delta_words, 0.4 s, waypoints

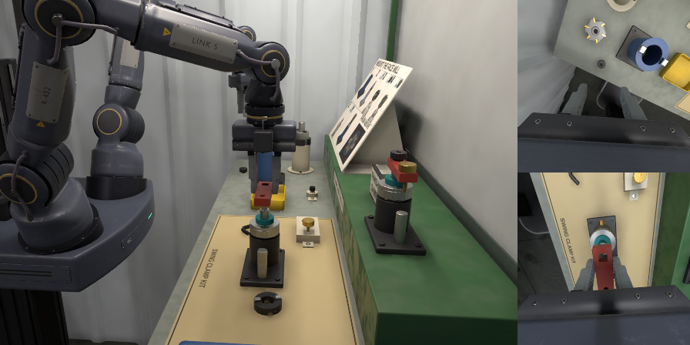R 11 269 737, 0 100 0, 100 0 -10, 28. L -48 235 1341, 0 100 0, 30 0 -95, 53. Base. Camera 442, 0 31 95, 100 0 0

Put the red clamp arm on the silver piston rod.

R down 2 tipaway 0 close 28 L right 0 tipaway 0 B500500500
